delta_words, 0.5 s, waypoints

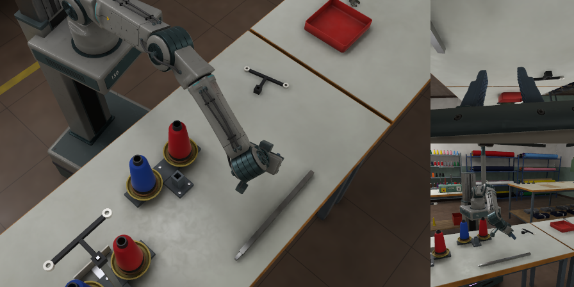R 161 1165 664, 33 75 57, -87 1 49, 42. Base. Camera 1264, 0 86 51, 100 0 0

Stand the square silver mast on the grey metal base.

R left 1 down 2 near 3 tipaway 0 B607489385
